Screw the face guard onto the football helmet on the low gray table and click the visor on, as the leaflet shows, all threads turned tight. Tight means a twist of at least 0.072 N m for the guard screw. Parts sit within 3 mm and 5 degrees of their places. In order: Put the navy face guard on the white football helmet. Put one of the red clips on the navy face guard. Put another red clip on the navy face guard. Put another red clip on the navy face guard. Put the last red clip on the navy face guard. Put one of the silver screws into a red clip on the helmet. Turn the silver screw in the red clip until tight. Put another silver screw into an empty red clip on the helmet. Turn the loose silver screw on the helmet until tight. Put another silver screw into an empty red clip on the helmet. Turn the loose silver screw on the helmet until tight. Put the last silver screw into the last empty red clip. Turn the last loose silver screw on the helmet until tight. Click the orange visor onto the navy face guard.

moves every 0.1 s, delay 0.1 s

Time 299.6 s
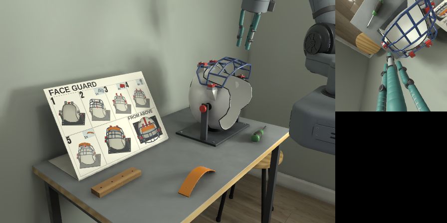C518 R574517544489594531440519422046e600445466

R480480444501485497500
R479487442498484497500
R478492440497484498500e511498466
R477497438496483498500e513500470
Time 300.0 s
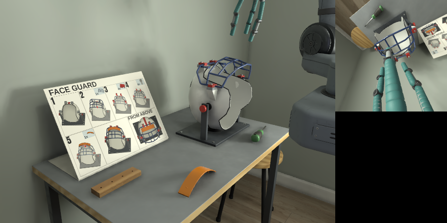C518 R566511523486594531457522413074e604442446

R479500441496483498500e512502475
R483501453497487499500e509503482
R486502464497490499500e513502495
R488503468497490499500e519501507
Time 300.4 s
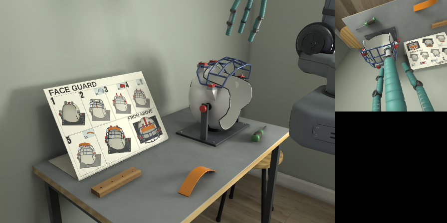C518 R558511500482595526477521405074e610443437

R488504466497490499500e521500511
R485506458497488500500e520499512
R480509449497485500500e517499512
R478513445497483500500e510499513
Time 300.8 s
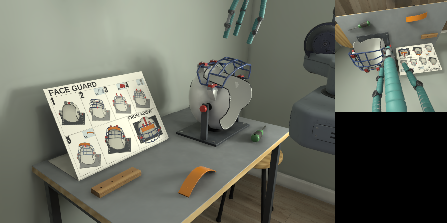C518 R552513484479596520493519402074e619443441

R477517443496482500500e503498514
R477522443496482500500e495497513
R477526445497482501500e487497508
R477532448497482501500e480498502
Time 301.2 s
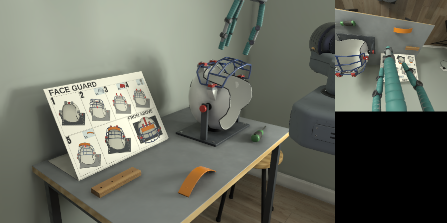C518 R542521460475596511519516403074e617442447

R478539451498482501500
R479545458499483501500
R479549465499483500500
R482554472500484500500
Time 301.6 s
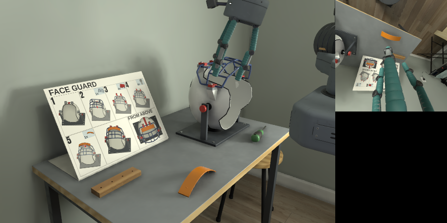C518 R533538441473596504544516411074e602443445

R484558478502485499500
R487561485505485497500
R489563491507486494500
R491564497509487491500
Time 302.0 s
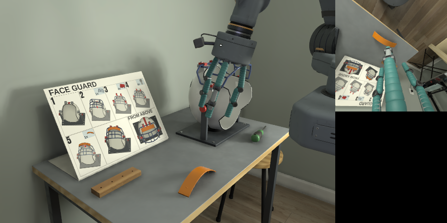C518 R526567432478598504565518426074e578450439

R492563501511488489500
R494556504510490491500
R496547506507492493500
R498530505504495496500e483527493
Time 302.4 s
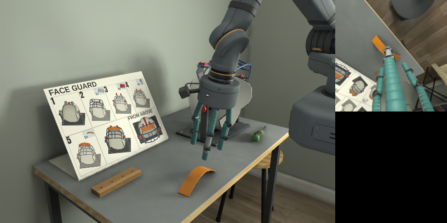C518 R523591432491598515578516440074e556467431

R499514504e497516498
R500504502e504506501
Re502501501
hold
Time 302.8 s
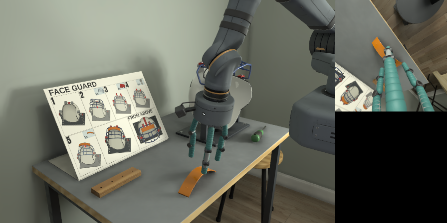C518 R523595433492598516580516442074e556471430

hold
hold
hold
R499503501
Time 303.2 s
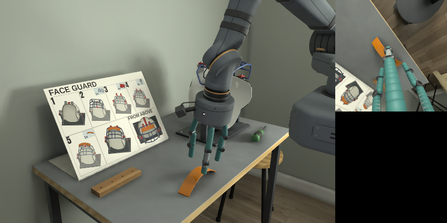C518 R523595433492598516579516442074e555471430

R499506502
R498511505500499500500
R497515507
R498518507
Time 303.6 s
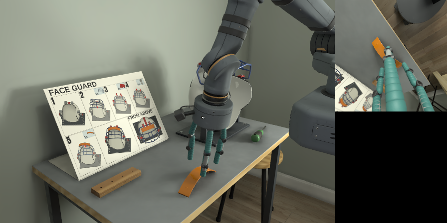C518 R522599435492598516580516442074e553474431

R498518505e500518502
R498517503
R499514502
R499509501
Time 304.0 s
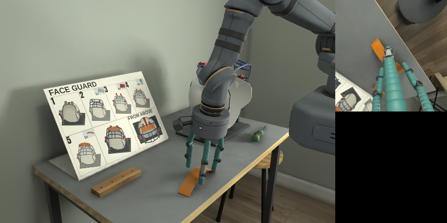C518 R521606437492598516580516442074e552482431

R500505501
hold
hold
hold
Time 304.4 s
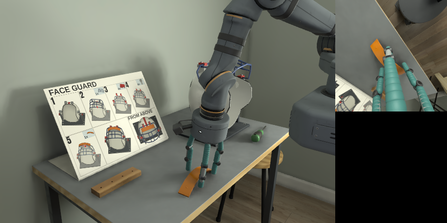C518 R521608437492598516580516442074e552483431

R499500500500500500474
hold
R500500500
hold
hold
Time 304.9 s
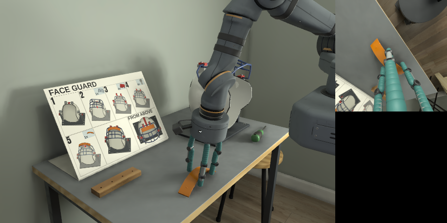C518 R521608437492598516580516442053e552483431

hold
hold
R500500500500500500494
hold
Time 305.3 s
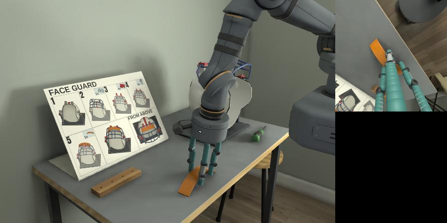C518 R521608437492598516580516442052e552483431

R500498500
R500494500
R500488500
R500484500
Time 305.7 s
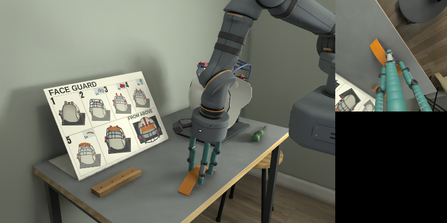C518 R521606437492598516580516442052e553480432

R500482500
R500483500
R500488500
R500494500
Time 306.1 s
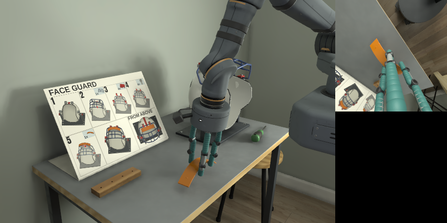C518 R521598437492598516580516442052e555475432

hold
hold
hold
R500495500
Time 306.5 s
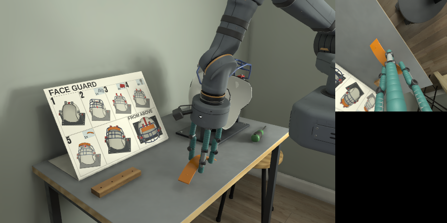C518 R521598437492598516580516442052e555474432

R500487501
R501471504
R502455507
R503444512
